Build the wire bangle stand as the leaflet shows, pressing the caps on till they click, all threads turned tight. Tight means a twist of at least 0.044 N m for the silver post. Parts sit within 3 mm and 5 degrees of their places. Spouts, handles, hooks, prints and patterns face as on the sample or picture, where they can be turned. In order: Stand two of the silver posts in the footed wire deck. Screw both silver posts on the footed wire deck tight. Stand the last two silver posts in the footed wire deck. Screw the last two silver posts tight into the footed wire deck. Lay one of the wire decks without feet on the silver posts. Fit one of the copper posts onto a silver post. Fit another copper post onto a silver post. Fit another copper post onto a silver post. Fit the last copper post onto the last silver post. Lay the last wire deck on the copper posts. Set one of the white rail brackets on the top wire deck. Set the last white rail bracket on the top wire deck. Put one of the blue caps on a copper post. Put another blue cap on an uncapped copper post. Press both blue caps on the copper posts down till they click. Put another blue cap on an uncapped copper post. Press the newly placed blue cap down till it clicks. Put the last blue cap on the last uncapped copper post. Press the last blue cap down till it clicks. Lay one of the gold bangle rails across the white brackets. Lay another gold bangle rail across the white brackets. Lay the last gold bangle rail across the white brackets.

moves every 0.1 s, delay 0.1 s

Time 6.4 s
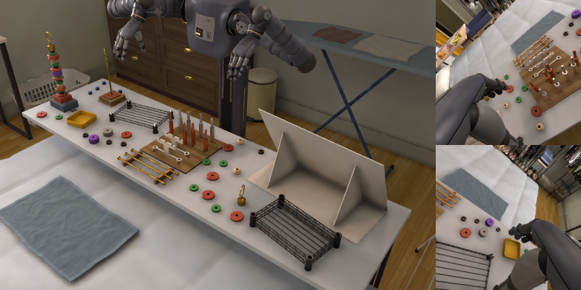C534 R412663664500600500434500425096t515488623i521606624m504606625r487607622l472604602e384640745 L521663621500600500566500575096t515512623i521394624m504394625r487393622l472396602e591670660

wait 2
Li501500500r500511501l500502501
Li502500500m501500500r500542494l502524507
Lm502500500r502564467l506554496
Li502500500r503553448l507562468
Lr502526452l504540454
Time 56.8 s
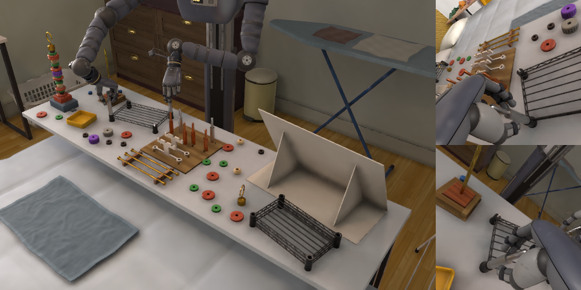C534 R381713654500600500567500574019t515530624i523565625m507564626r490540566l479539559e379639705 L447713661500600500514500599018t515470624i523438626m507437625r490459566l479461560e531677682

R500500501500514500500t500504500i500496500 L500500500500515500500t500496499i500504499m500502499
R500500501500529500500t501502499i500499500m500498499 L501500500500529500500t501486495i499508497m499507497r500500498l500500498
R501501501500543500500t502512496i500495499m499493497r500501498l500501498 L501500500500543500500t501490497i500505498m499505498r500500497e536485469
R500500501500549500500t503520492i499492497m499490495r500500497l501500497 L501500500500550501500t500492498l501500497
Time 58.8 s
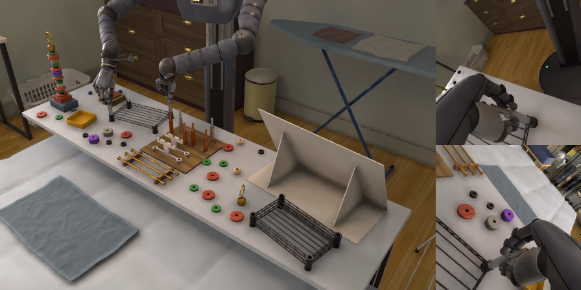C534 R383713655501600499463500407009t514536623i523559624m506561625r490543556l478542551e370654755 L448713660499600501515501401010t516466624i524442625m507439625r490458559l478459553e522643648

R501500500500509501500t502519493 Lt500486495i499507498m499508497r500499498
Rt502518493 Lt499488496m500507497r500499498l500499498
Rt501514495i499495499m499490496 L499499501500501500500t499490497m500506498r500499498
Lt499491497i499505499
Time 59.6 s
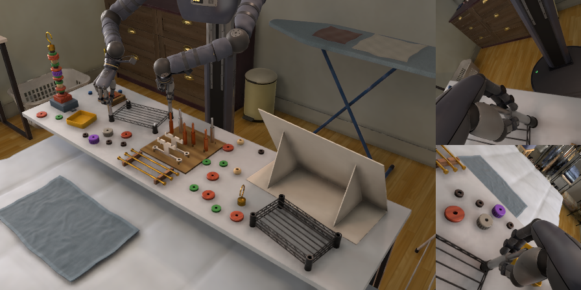C534 R383713654500600499456499410010t514535623i523559624m506561626r490543556l478542551e372656755 L448713660499600501508501400010t516466624i524442625m506439625r490457556l478458551e519643649

R500500499500489500500t500498500i500503500m500503500 L498500501500489500500t500503500i500497500m500497500
R500500499500478500500t500496500i500504500m500504500 L499500501500477500500t500504500i500496500m500496500e520501494
R500500500500464500500t500497500i500503500 L500500501500464500500
R499500501500459500500i500501500e477464495 L501500500500459500500t499502500
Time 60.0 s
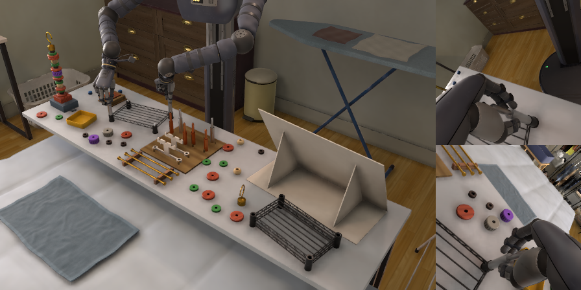C534 R383713654500600500487500401017t514532624i523563624m506565626r490543556l478542551e367650755 L447713660500600500539500408018t516470624i524438625m506435625r490457557l478458551e528643647

R499499501500462500500t500498500r500499502l500499503e478462488 L501500500501462500500i500497500r500502503l501502503
R498499501500467500500t501498501i500501501r500498506e484467484 L501500500501465500500t499501500r500502504l500501503
R497499501500468499500t501497501i500502501r500499505l501498506 L501500501500467500500t499501500i500497500r500501503l500501504
R497499500500468499500r500499503l500499503 L500500501500467500500t499501500r500502504e523502501
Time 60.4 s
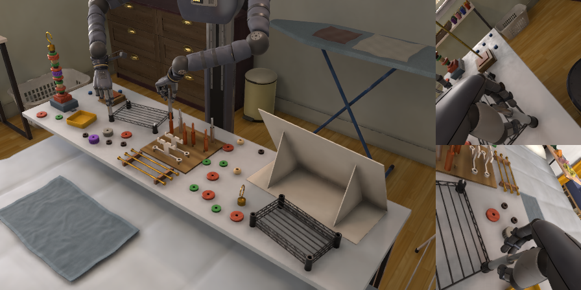C534 R382713655499600500537501407021t515529624i523564625m506566626r490541561l478541554e360637750 L448713660500600500580500440021t516471624i524435625m506435625r490459561l478459554e541644646

R499500500500467499500m500500499r500500502l500500503 L500500501500467500500l501502504
R500499500499466500500r500500502l500500502 L501500501500465500500t500501500r500501503e518511507
R500499500499464500500r500501503 L501500501501463500500r500500502l501501503
R500500500500462500500r500500502 L500500501501461500500
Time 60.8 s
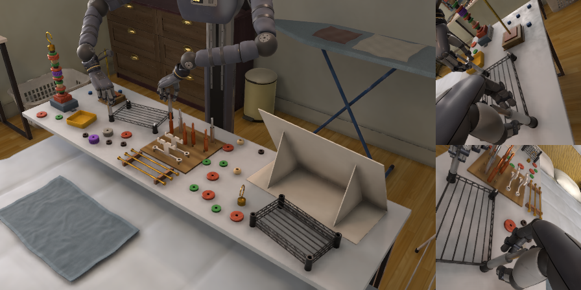C534 R382713655500600500577500436022t515528625i523565625m506566625r490541563l478540558e362640742 L448713661500600501599500487022t515472624i524434625m506435625r490461564l479461558e549649649

R500500499500458500500r500500502l501500501 L499500500500457500500r500499502
R499500500500454500500 L499500499499453500500l500500501
R499500500500451500500r500499501e516499452 L499500499499450500500
R499500499500450501500r500499501l500499501 L500500499500448499500
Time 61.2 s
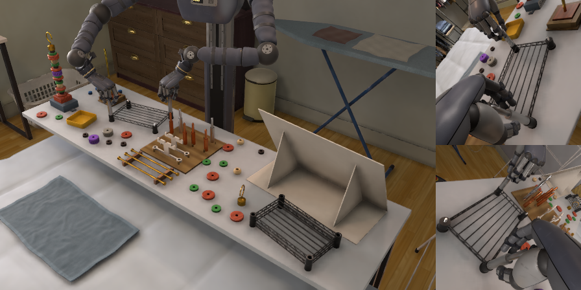C534 R382713655501600499600499496022t515528625i523565625m506566625r490541565l479540559e368642725 L447713661499600501586500551022t515472624i524434625m506435625r490460566l479461560e549664661

R499500499500450501500 L500500500500448499500
R499500500501451501500 L499501500500449499500e464524534
R499500500501459501500 L499501501499458499500
R499500499500469501500 L500500501499469499500
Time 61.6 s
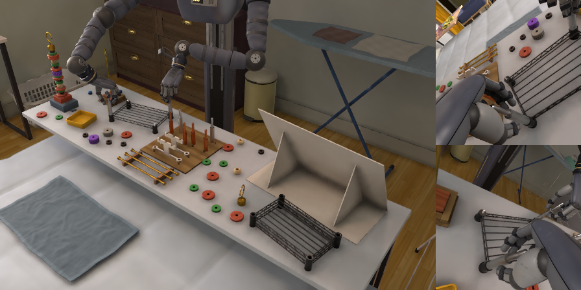C534 R382713654501600499580499560022t515528625i523565625m506566625r490540566l479539559e377640708 L447713660499600501533500594022t515472624i524434625m506435625r490460566l479461560e536675675

R499501500500482501500 L501501501500482499500
R500500500500493501500 L500500500500493499500
hold
hold
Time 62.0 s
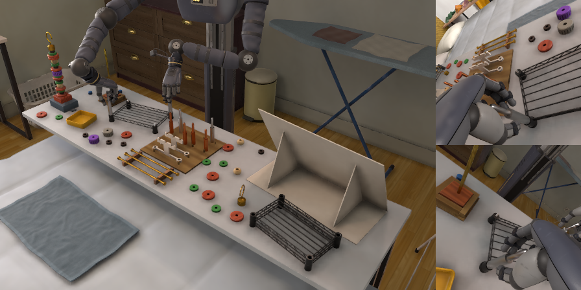C534 R381713654500600499569500572022t515528625i523565625m506566625r490540566l479539559e379640705 L447713660499600500517500599022t515472624i524434625m506435625r490460566l479461560e532676678

Rt500503500i501498500m500498500 Lt500498500i499501500m500502500
R500500500500502500500t500506500i501495500m500496500 L500500501500502500500t500495500i499503500m500505500
R500500500500508500500m500496500 L500500501500508500500
R500500501500515500500m500495500 L501500500500515500500t500496500i500503500m500504500
R500500501500530500500t501509498i499496499m500496499r500500499l500500499 L501500499500528500500i500503500m500499500e524489479
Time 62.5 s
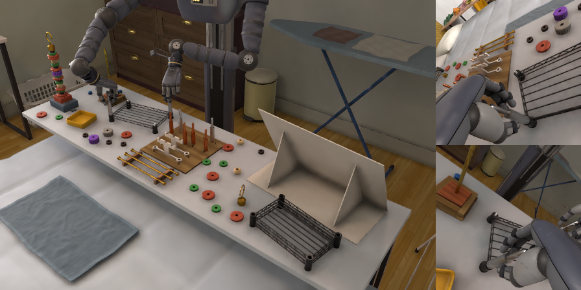C534 R381713654500600500575500567013t515533625i524561625m506562625r490540566l479539559e378640707 L447713661499600500525500597015t515468624i523437625m506439625r490460566l479461560e535675677

R501500501500544500500t502517494i498492497m500493497r500500497l501500497e479504534 L501500500500541500500t500496499i500501500m500503499
R501500502500551500500 L501500500500548500500t501485495i499505498m500507497r500500497l500500498
R501500502500552500500t501514495i499494498r500500497 L501500500500549500500t502475489i498510496m499513494l501500497
R502500502500552500500t501511496m500495498r500500497l501501497e478500552 L501500499500549501500t503471487i498512495m499514493r500500497e522466464
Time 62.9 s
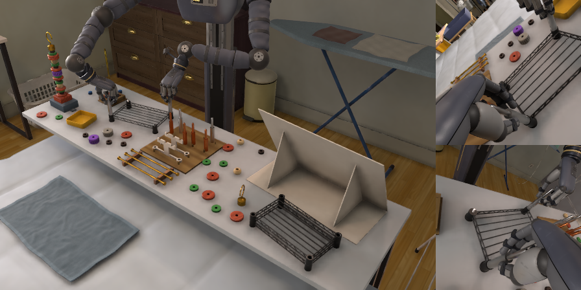C534 R381713655499600500599501510009t515535624i523559625m506560625r490540563l479539557e369642724 L447713661500600500575500566010t516465624i523441624m506440625r490460565l478461559e548666664

R502499501500552499500t501511497i499495499 L501499499501549501500t502472487m499515493r500500497l501499497
R502500501499550499500i499496499r500500497 L500499499501547501500r500500497
R502500500499547500500t502510497m499496499r500500497l500500498 L500499499501544501500t500475488l500500498
R502500501499543500500t502509497i500497499m499497499l500500498 L500499499500540501500t500476489i499508497m500513494r500500497l500500498
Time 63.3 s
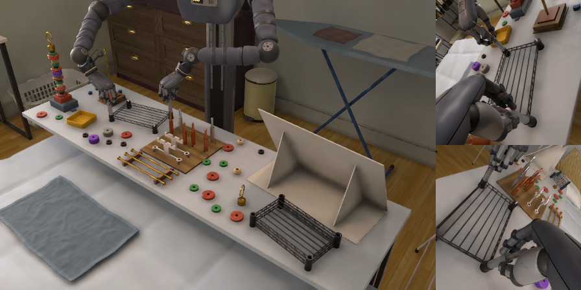C534 R382713655499600501580501440009t514535624i523558625m507560625r490540560l479540554e362640743 L448713661500600500600500503007t518463623i523442623m506441625r490460561l479460555e550650650

R502500500499538500500t501506498i500498499m500498499r500501498 L499499499500535501500t499479491l500500498
R502500500499534500500t501504499i500499500l500501499 L499499499500532500500t498481492i499506498m500512495r500499497l500499498
R502500500500533499500r499502500l500501500e502506516 L499499499500532500500t498482493m499511495l500499498
R503500500500534499500t501507498i499498499m500497499l500501501e510521517 L499499499500533500500t497484494i499505499m499510496
